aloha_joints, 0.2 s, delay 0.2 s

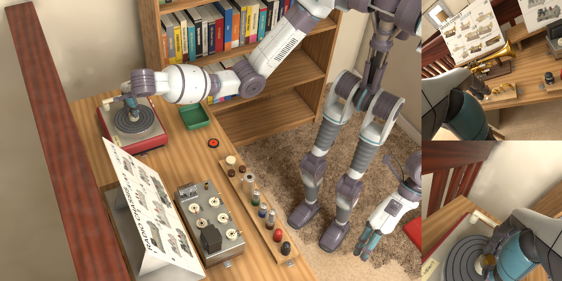R joints 38 16 15 80 -35 -111 76, 641 -609 141, 0 -1 -100, -36 -93 1, 17, tips 21 35 153, 34 74 155, 9 73 155. L joints 61 78 -71 125 43 -58 58, 556 356 212, 0 0 -100, -100 0 0, 119, tips 21 14 152, 30 -130 154, 6 -130 154. Torso joints 569. Base. Camera 1369 478 1404, -48 -45 -75, -68 73 0
[1.062, 1.358, -1.235, 2.183, 0.758, -1.018, 1.021, 1.00, 0.021, 0.014, 0.152, 0.030, -0.130, 0.154, 0.006, -0.130, 0.154, 0.666, 0.281, 0.263, 1.404, -0.608, -1.932, 1.329, 0.15, 0.021, 0.035, 0.153, 0.034, 0.074, 0.155, 0.009, 0.073, 0.155, 0.569, 0.000, 0.000, 0.000]

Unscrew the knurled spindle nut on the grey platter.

[1.063, 1.358, -1.234, 2.185, 0.757, -1.020, 1.022, 1.00, 0.021, 0.013, 0.152, 0.030, -0.130, 0.154, 0.006, -0.130, 0.154, 0.640, 0.290, 0.256, 1.440, -0.573, -1.900, 1.266, 0.00, 0.022, 0.050, 0.150, 0.033, 0.069, 0.153, 0.008, 0.070, 0.153, 0.569, 0.000, 0.000, 0.000]
